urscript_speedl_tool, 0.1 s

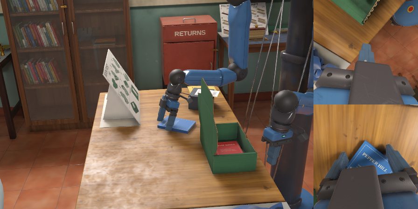R 6 769 1513, -29 95 -11, -36 0 93, 94. L 375 716 1094, -13 99 -3, 86 13 49, 0. Base. Camera 788, -2 41 91, 100 4 0

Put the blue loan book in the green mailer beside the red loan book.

speedl(in_tool([-0.108, 0.041, -0.035, -0.06, -0.23, 0.11]), a=5) # right
rq_move(0) # right
speedl(in_tool([0.000, 0.000, 0.000, 0.00, 0.00, 0.00]), a=5) # left
rq_move(255) # left
set_base([0.000, 0.000, 0.00])
